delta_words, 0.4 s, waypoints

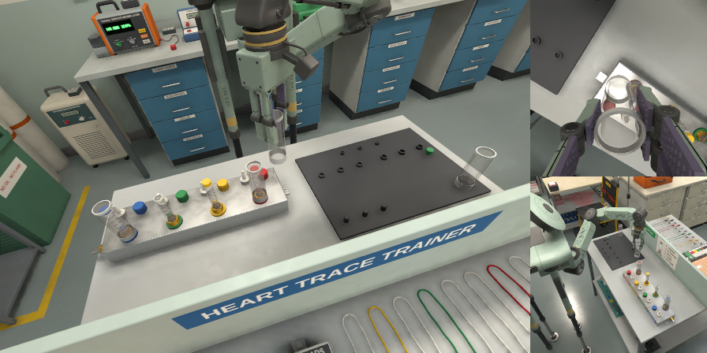R -11 265 391, 0 100 0, -63 0 -77, 35. Base. Camera 521, -8 71 70, 99 11 0

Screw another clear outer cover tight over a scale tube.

R left 161 down 17 near 31 ccw 26 close 6 B500500500
